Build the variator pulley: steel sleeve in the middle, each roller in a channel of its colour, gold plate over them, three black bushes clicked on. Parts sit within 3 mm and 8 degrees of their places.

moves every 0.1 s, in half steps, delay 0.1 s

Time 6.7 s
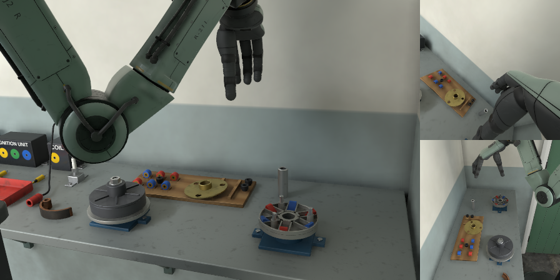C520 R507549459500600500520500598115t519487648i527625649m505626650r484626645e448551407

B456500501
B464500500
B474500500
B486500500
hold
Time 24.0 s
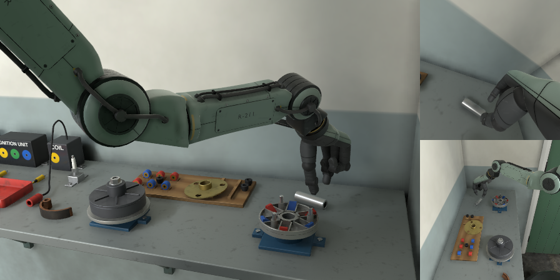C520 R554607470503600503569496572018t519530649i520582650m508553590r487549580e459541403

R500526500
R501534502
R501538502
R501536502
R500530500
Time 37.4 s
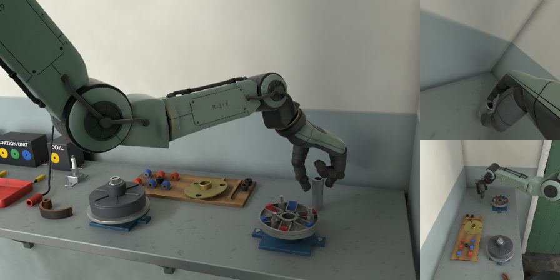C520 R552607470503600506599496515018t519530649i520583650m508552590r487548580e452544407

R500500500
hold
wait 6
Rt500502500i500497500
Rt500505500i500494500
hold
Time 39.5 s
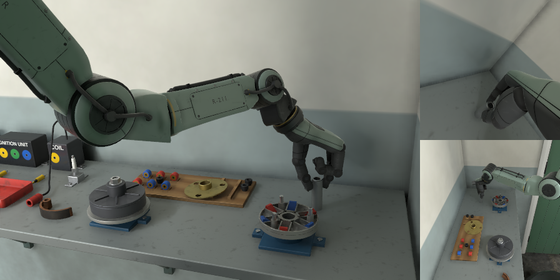C520 R552607470503600501599497515007t520536648i521573650m508552585r487549575e452543409

R488452487m500500496r500501497
R478440473
R465440453500498500500i503481493m500500496r500501497
R455444438498496501500
R445450426498496501500m500500497r500501497
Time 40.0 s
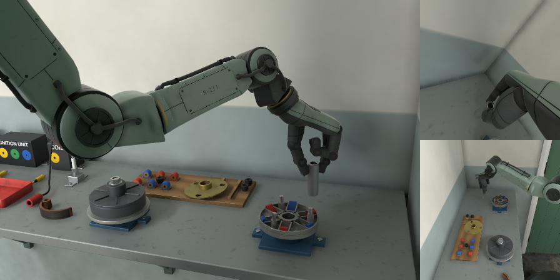C520 R548594464504600501599496515007t520536648i521573650m508552580r487550571e447547404

R441456416m500501498
R444468422501496502500
R454482434m500501498r500501499
R470496456
R486508479
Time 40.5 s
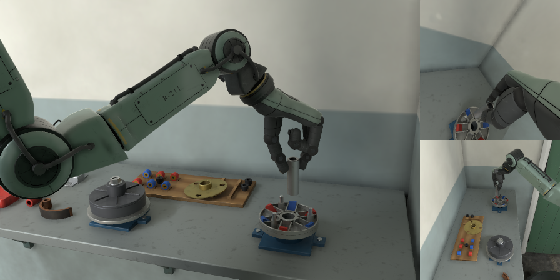C520 R533584443504600502598496519008t519536649i521572650m508553577r487551568e432555390

R496510491
R497508497
hold
hold
hold
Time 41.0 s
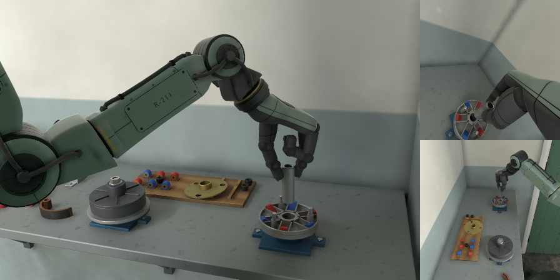C520 R531586440503600501598496519008t520536649i521572650m508553576r487551568e429555388

hold
hold
R502508499
R501518498498500501500
R501526498
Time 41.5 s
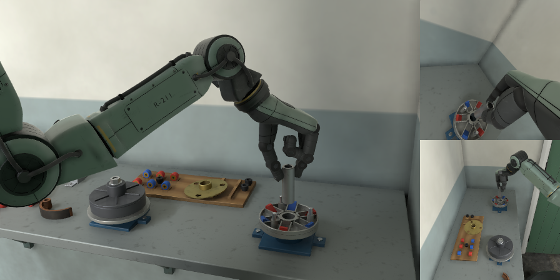C520 R531587440503600501598497519008t520536649i521572650m508553576r487551568e429555388

R500530500
R500532500
R500532500
R500532500
R500532500
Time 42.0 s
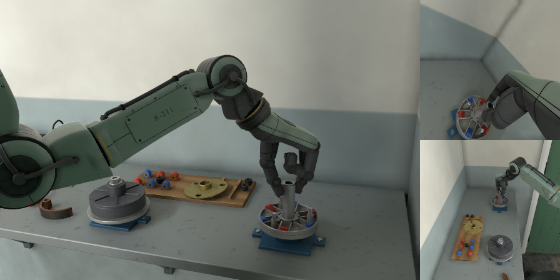C520 R532595440503600500598497519008t520536649i521573650m508553576r487551568e428556387

R500526500
R500520500
R500512500
hold
R498498499
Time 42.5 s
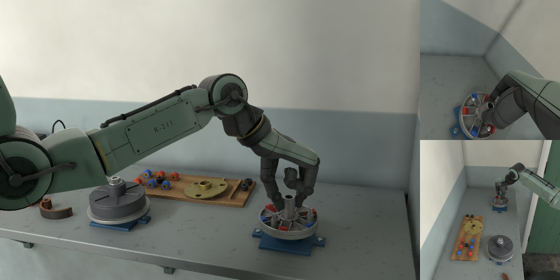C520 R532602440503600500598497519008t520536649i521572650m508553576r487551568e427556387

hold
hold
hold
hold
R500500500t501510497i501491497
Rt500499500i500499500
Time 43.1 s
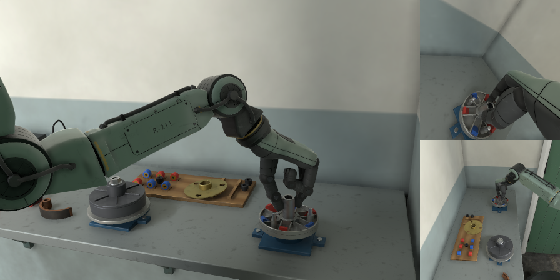C520 R531602440503600500598497519008t520536649i521573650m508553576r487551568e427556387

Ri500501500
hold
Rt500499500i500501500
hold
Rt500495500i499505500m500500501r500500501
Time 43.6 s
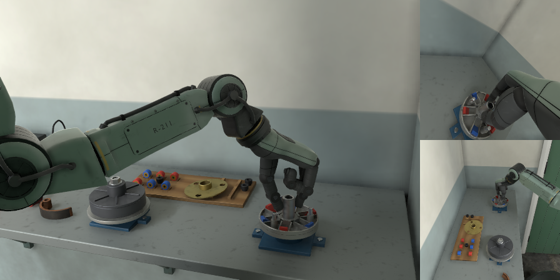C520 R532602440503600500598497519011t520534649i521575651m508553576r487551568e427556387

Rt500496500i499507499m500497504r500498505
Rt500498500i499505499m500499509r500499506
Rt500501500m500500506r500499506
R500494500t500502500m500500504r500499506
R500482500i500499500m500500503r500499506
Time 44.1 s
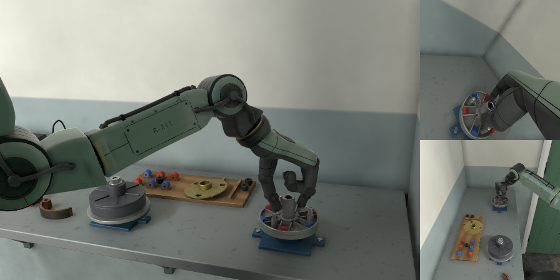C520 R532602440503600500598497519017t519530649i520581650m508552583r487550573e427556387

R495462503r500499504
R484442510500502500500m500500503
R462438527500506500500m500500503
R432450549500510500500r500500501
R412472567500512500500m500501502
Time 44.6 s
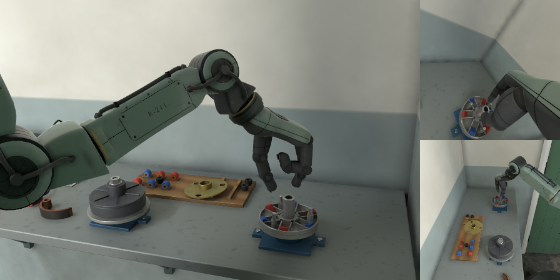C520 R527591443504600500599496516015t519532649i520581650m508551586r487549579e426556387

R402496576499514498500m500501502
R401514578499516498500
R403524577500518500500
R402528576500518500500
R402528576501518498500
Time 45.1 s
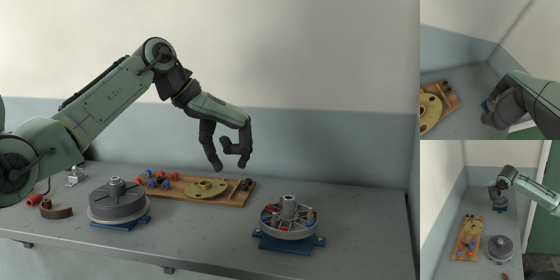C520 R498590464506600500600494500015t519532649i520581650m508552589r487549580e419556391

R402528576501520498500
R401526578500520500500
R403526577500518500500
R403526577500518500500
R402526576498516501500
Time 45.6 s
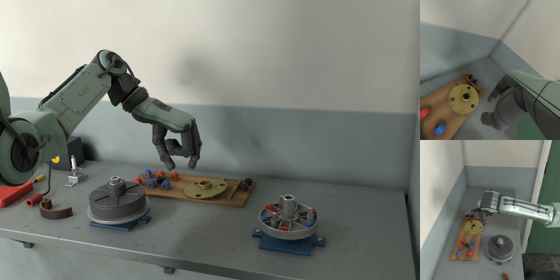C520 R474597483509600499598491483015t519532649i520581650m508552589r487549580e417554402

R404526575498514501500
R413522569500512500500
R426518557501508502500
R445514541501506502500
R466508528
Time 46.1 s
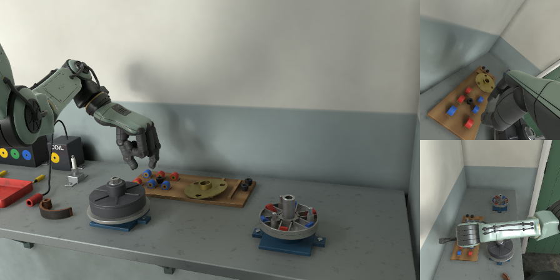C520 R449604501511599496595488471015t519532649i520581650m508552589r487549580e411547422

R483504515
R493502506501500502500
hold
hold
hold
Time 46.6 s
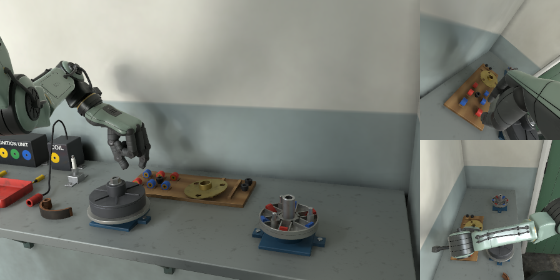C520 R444605505510599496594489469015t519532649i520581650m508552589r487549580e409544427

hold
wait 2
R500510500t500503500i500497500
R502522499500502500500i500498500
R504536501t501509498i501492498m500500498r500500497
R504544501t500501500i500499500m500500501r500499500
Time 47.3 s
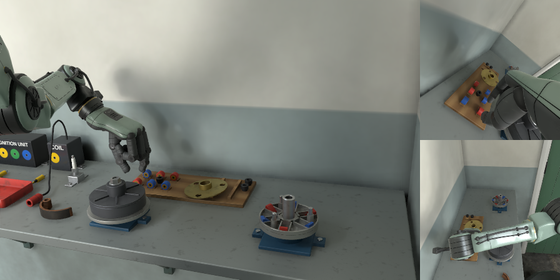C520 R444610505510599496594489468010t520535648i521578650m508552589r487549579e409544428

R502538499t500505499i500495499m499500500r500500499
R502526499t499497501i499503501m499501501r500500501
R502512499t500502500i500499500
Rt500497501i500502501r500500501
R500500500
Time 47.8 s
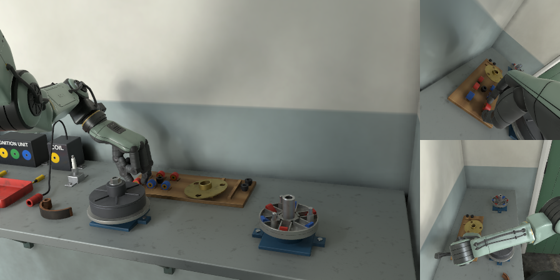C520 R445616506510599496594489468008t520537648i521576650m508553589r487549579e409543429

hold
hold
hold
hold
Rt500505500i500496500
Rt500506500i500495500
